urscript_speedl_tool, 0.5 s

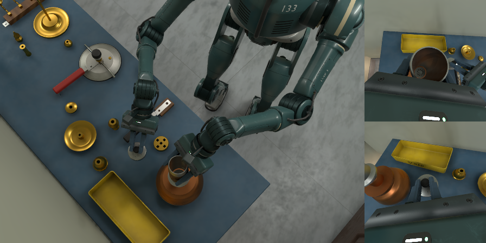R -162 1145 297, -18 66 -73, -97 0 25, 21. L -33 1024 195, -60 71 -38, -53 0 85, 58. Base. Camera 2047, -1 95 32, 100 1 0

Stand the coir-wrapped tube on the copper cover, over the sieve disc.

speedl(in_tool([0.000, 0.000, 0.000, 0.00, 0.00, 0.00]), a=5) # right
rq_move(255) # right
speedl(in_tool([-0.039, 0.002, 0.039, 0.00, 0.00, 0.00]), a=5) # left
rq_move(143) # left
set_base([0.000, 0.000, 0.000])
